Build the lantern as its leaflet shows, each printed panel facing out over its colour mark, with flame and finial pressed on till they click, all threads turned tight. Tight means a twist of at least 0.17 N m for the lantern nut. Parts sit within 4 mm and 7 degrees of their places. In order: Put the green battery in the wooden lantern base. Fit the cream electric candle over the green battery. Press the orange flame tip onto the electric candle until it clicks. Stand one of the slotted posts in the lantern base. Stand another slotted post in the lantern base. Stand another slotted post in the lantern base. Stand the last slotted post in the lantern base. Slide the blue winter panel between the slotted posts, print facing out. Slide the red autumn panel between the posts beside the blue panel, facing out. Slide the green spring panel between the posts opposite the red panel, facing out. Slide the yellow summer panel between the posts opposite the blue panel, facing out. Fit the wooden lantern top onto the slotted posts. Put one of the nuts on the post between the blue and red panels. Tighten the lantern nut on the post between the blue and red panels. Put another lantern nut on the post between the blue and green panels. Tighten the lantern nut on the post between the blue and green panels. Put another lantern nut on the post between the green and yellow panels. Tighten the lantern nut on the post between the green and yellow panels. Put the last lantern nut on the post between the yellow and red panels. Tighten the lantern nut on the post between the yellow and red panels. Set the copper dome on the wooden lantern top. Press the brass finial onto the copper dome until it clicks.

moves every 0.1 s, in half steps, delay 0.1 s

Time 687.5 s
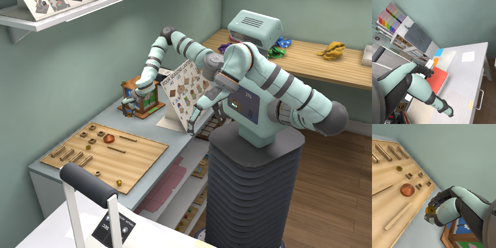C532 R430720620499600499411500546017t512525604i520554605m505555605e482638666 L511627452500600500584500555080t513510603i518411604m503410605e594619448

R550466602501548498500
R547468605501546498500
R545470608501544498500
R540474610501540498500e581504534
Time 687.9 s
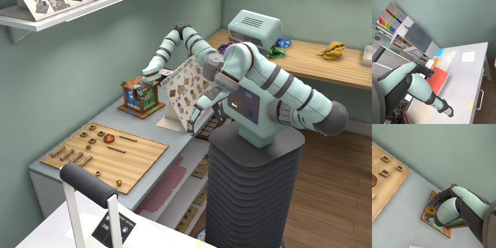C532 R441713642499600499432500574017t512525604i520554605m505555605e499636678 L511627452500600500584500555080t513510603i518411604m503410605e594619448

R538476610501536498500e577502526
R538478610501532498500e571480513
R536480612503528500500t499511497i499494498e561462499
R532480608503524500500e552458494
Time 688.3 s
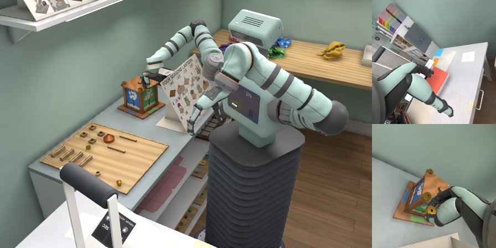C532 R449708666500600499455501589017t512525604i520554605m505555605e517634683 L511627452500600500584500555080t513510603i518411604m503410605e594619448

R528482597501518498500e542468494
R524486583500514500500e532476493
R518500560502508501500e515480492
R512510536
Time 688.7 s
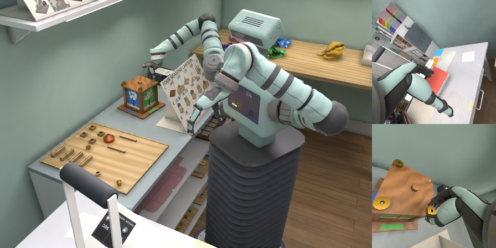C532 R454705687500600499468501595017t511524604i519553605m505555605e527627682 L511627452500600500584500555080t513510603i518411604m503410605e594619448

R506506515503502500500t502511497
R502500504
hold
hold
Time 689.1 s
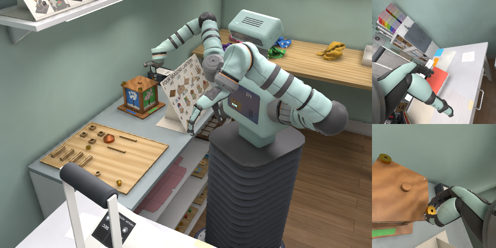C532 R455707692500600500470500595017t511524604i519553605m505555605e526626682 L511627452500600500584500555080t513510603i518411604m503410605e594619448

hold
hold
R504496498
hold
hold
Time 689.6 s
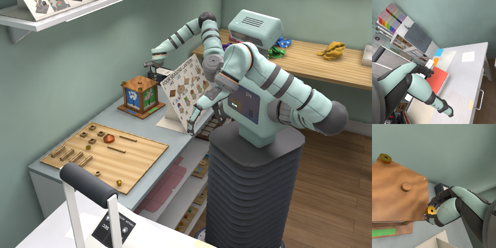C532 R456707692500600501470500595017t511524604i519553605m505555605e526626682 L511627452500600500584500555080t513510603i518411604m503410605e594619448

hold
R506500502
R506504505
R505504504
R504504501
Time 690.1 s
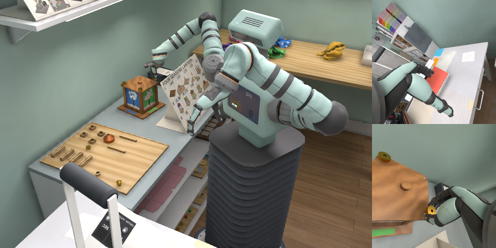C532 R456708693500600501470500595017t511524604i519553605m505555605e526626682 L511627452500600500584500555080t513510603i518411604m503410605e594619448

R503502500
R503502500
R503502500
R503502500t503511497
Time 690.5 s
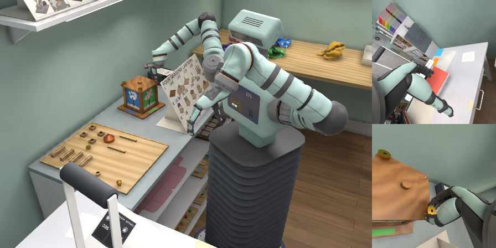C532 R456710693500600500470500595017t511524604i519553605m505555605e526626682 L511627452500600500584500555080t513510603i518411604m503410605e594619448

hold
hold
hold
R503500500t501513497i499494498
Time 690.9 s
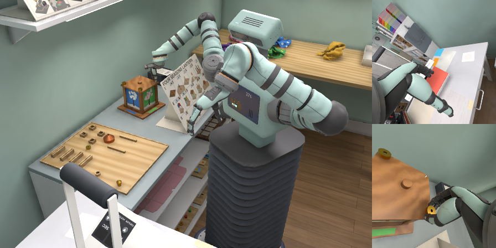C532 R456710693500600500470500595017t513524604i519553605m505555605e526626682 L511627452500600500584500555080t513510603i518411604m503410605e594619448

R503502500
hold
R503498500499508502500
R503498500499546502500
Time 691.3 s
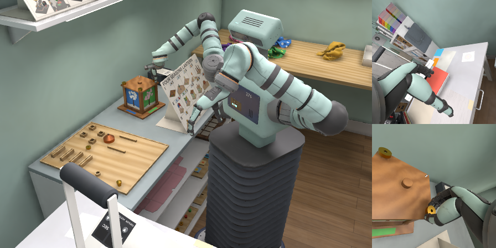C532 R456711693500600500471500596017t513524604i519553605m505555605e525626682 L511627452500600500584500555080t513510603i518411604m503410605e594619448

R502498501500586500500
R500498500501604498500
R501498498501608498500
R501498498500610500500
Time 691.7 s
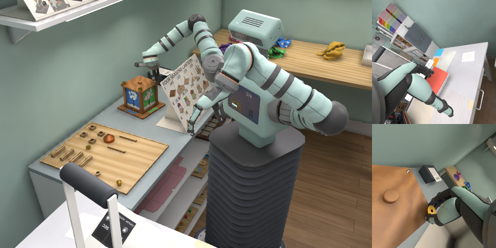C532 R456711693500600500533500594017t512524604i519553605m505555605e513628680 L511627452500600500584500555080t513510603i518411604m503410605e594619448

R503498500500610500500e441528489
R504498501500610500500
R503498500500608500500
R503498500501608498500
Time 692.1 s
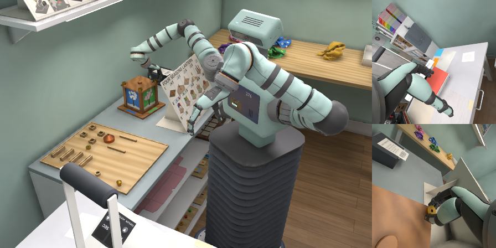C532 R456711693500600500592501539017t512524604i519553605m505555605e501633678 L511627452500600500584500555080t513510603i518411604m503410605e594619448

R503498497501608498500
R501498498500606500500
R503498500499606502500
R504498501499606502500
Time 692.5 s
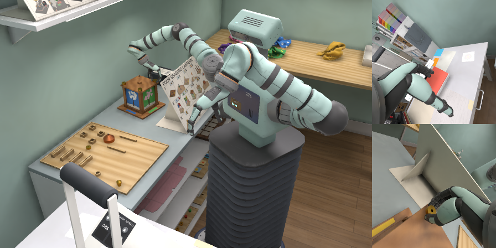C532 R456711693500600500591500459017t512525604i519553605m505555605e494636675 L511627452500600500584500555080t513510603i518411604m503410605e594619448

R504498501500608500500
R503498500500608500500e537492515
R503498500502608501500
R504498501500606503500
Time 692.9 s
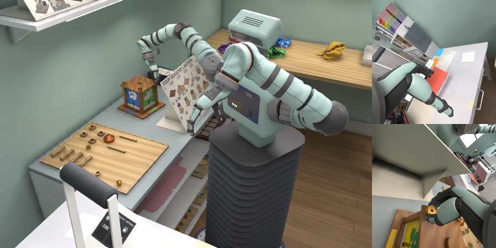C532 R456711693501600500531500405017t512525604i519553605m505555605e497636677 L511627452500600500584500555080t513510603i518411604m503410605e594619448

R506498500499606502500
R506498500499608502500e590470518
R504498498500608503500
R504498498500608503500t502513496
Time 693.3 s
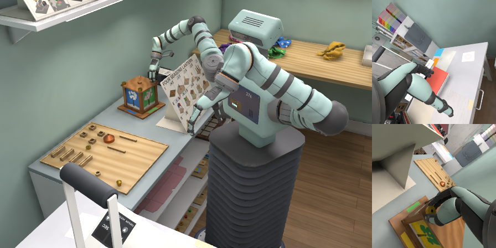C532 R456711693501600500452500412017t512524604i519553605m505555605e513630681 L511627452500600500584500555080t513510603i518411604m503410605e594619448

R503498500502602501500t501510497i499495498m500496499
R503498500500562500500t500503499i500498499m500498499
R503498497500520503500t500499500i500501500m500501500
Rt501499500m500501500
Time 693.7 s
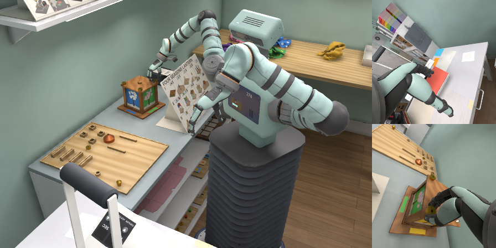C532 R457711693501600500411500454018t511524604i520553604m505555605e525623680 L511627451500600500584500555080t513510603i518411604m503410605e594619448

R503498500500500500500t501498500i500502500m500502500
Rt501498500i500503500m500502500
Rt500494500i500507500m500506500
Rt501494500i500509500m500507500
